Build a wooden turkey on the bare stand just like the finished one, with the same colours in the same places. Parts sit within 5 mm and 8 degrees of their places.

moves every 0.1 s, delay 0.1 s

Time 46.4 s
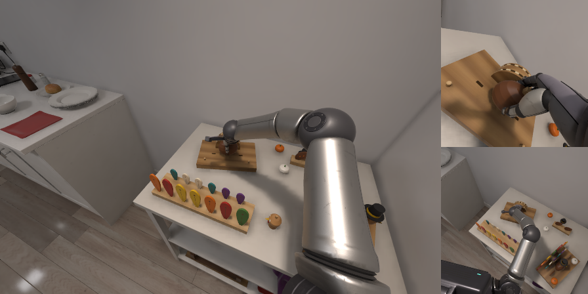C543 R506629390493600502510498599046t509523606i518580606m502582605r488581602e547548315 E476543

R500513500499499500500t503533488
Rt501533488
Rt500533488r501492500
R499512501
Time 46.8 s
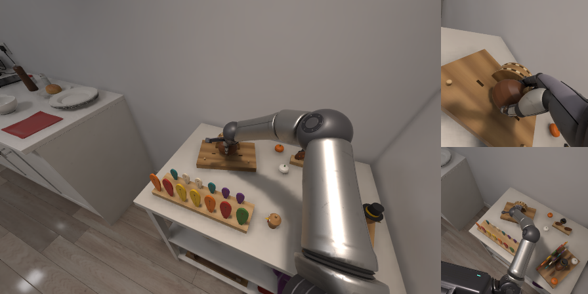C543 R506630391493600503510497599046t512523607i518580606m502581605r488580602e546549316 E476543

hold
hold
R499507500499500500500
R499502500
R499497499500500500500
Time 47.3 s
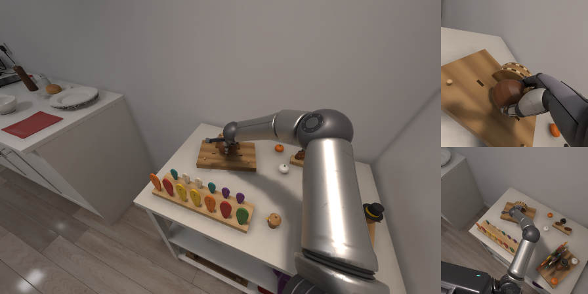C543 R506630391493600503510497599046t512523607i518580606m502582605r488580601e547549316 E476543

R499494499
R499493499
hold
hold
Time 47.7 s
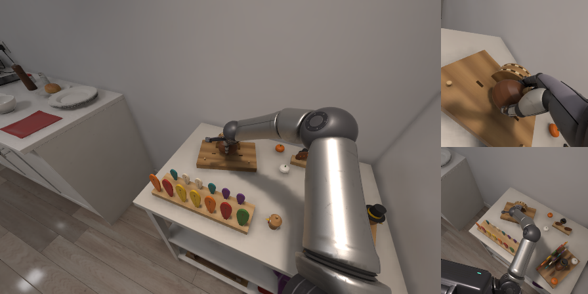C543 R506628390493600503510497599046t512523607i518580606m502581605r488580601e548547314 E476543

hold
hold
R499500500499502499500
R498501502497504499500
R498502502
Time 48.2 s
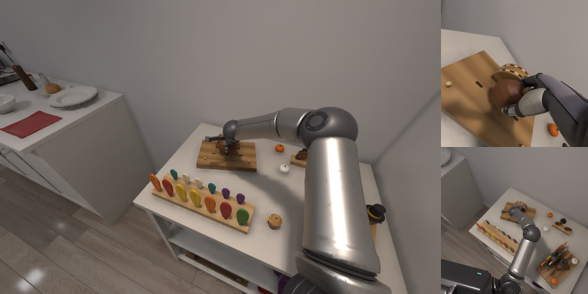C543 R506628390493600503511498599046t512523607i518580606m502581605r488580601e547547314 E476543

R498503501
R499506501500501500500
R500507501
R500509501
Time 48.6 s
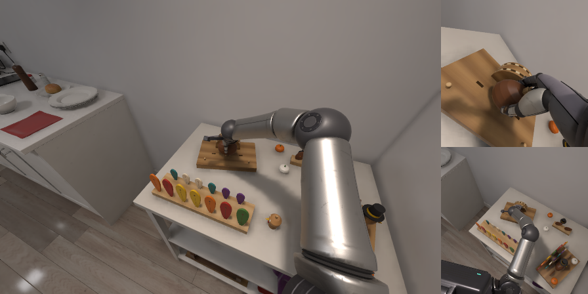C543 R505630390494600502514499599046t512523607i518580606m502581605r488580601e546548315 E476543

R500512501
R500513501
hold
hold
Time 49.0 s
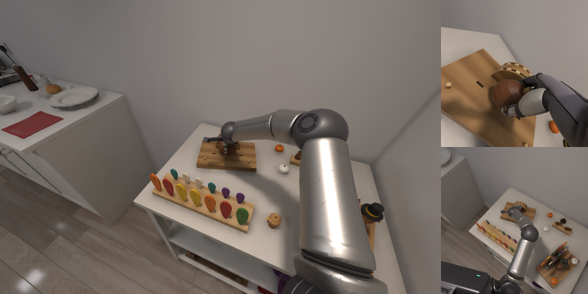C543 R505630391494600503514498599046t512522607i518580606m502581605r488580601e545549316 E476543

hold
R500507501
R500501500499500500500
R500496500500500500500
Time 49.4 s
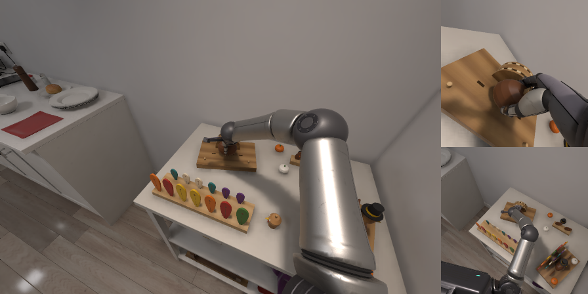C543 R505630391494600503514498599046t512522607i518580606m502581605r488580601e545549316 E476543

R500492499501500500500
R499491498
hold
hold
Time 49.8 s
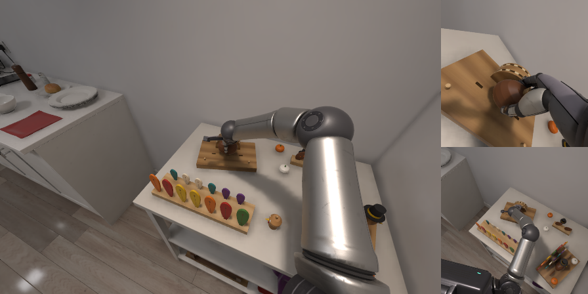C543 R505628390494600503514498599046t512523607i518580606m502582605r488580601e546547314 E476543

hold
R499500501496499500500
R499501503493499500500
R500503503494499500500
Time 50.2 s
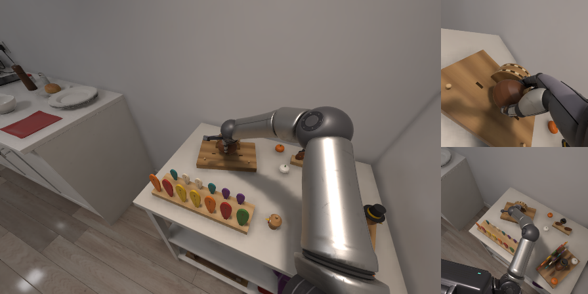C543 R505628390494600501514500599046t512523607i518580606m502581605r488580601e546547314 E476543

R500504502
R500507502t502533489
R500508502t502533488
R500511502t501533488
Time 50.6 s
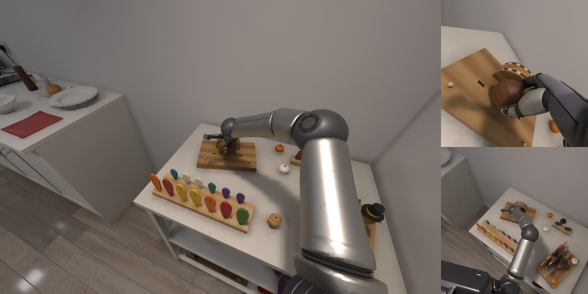C543 R505629391494600498513503599046t512522607i518580606m502581605r488579601e545549316 E476543

R500513502t498533488
R500513502t497533488
Rt496534487
hold
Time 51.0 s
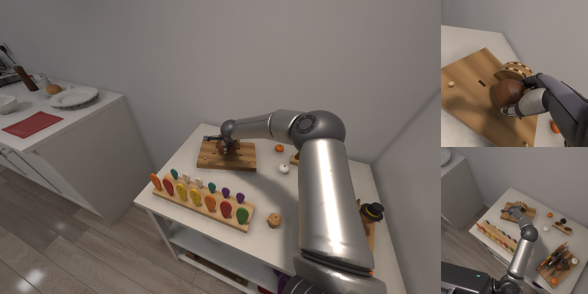C543 R505631391494600499513502599046t512522607i518580606m502581605r488579601e544550317 E476543

Rt503533488
Rr501491500
hold
hold
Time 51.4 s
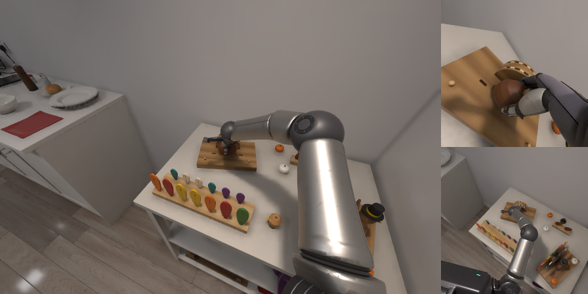C543 R505632391494600500513501599046t512523607i518581606m502581605r489580601e544550317 E476543

R501505501
Rt502532488
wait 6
R501506501494500501500
R501507501492499502500
